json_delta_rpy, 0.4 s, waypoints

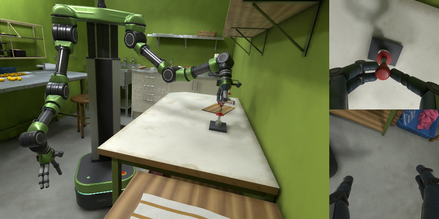R 563 -246 585, 29 20 -94, 95 -21 24, 126, tips 0 -75 146, 12 74 147, -12 74 147. L 642 613 984, -2 1 -100, 93 -36 -2, 19, tips 0 18 128, 12 -18 130, -12 -19 130. Base. Camera 1463 40 1236, -91 28 -30, 28 96 7

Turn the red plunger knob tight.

{"right": {"position": {"x": 0.1, "y": -0.3, "z": -0.1}}, "left": {"position": {"x": 0.7, "y": -0.5, "z": 0.6}, "rotation": {"roll": -0.8, "pitch": -0.5, "yaw": -30.0}, "grip": 0.17, "thumb": {"thumb_x": 0.0, "thumb_y": 1.7, "thumb_z": 0.2}, "index": {"index_x": 0.0, "index_y": -1.8, "index_z": 0.2}, "middle": {"middle_x": 0.0, "middle_y": -1.8, "middle_z": 0.2}}, "base": {"forward": 0.4, "left": -0.1, "turn_left": 0.0}}
